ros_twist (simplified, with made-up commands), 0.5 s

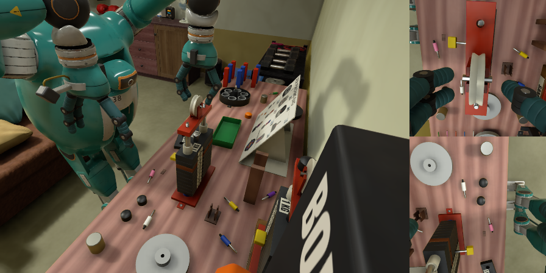R 340 -296 344, 1 -1 -100, -100 0 -1, 123, tips 0 -70 146, 12 69 147, -12 69 147. L 462 -62 351, -3 -1 -100, 100 -1 -3, 47, tips 0 33 146, 12 -32 147, -12 -32 147. Base. Camera 675 -569 623, -28 75 -60, 93 37 4

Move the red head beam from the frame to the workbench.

right_twist: {linear: {x: 0.000, y: 0.000, z: 0.000}, angular: {x: 0.00, y: 0.00, z: 0.00}}
right_gripper: {position: 0.123}
right_thumb: {thumb_x: 0.000, thumb_y: 0.000, thumb_z: 0.000}
right_index: {index_x: 0.000, index_y: 0.000, index_z: 0.000}
right_middle: {middle_x: 0.000, middle_y: 0.000, middle_z: 0.000}
left_twist: {linear: {x: -0.001, y: 0.001, z: -0.098}, angular: {x: 0.01, y: -0.05, z: 0.00}}
left_gripper: {position: 0.048}
left_thumb: {thumb_x: 0.000, thumb_y: 0.000, thumb_z: 0.000}
left_index: {index_x: 0.000, index_y: 0.000, index_z: 0.000}
left_middle: {middle_x: 0.000, middle_y: 0.000, middle_z: 0.000}
cmd_vel: {linear: {x: 0.000, y: 0.000}, angular: {z: 0.000}}
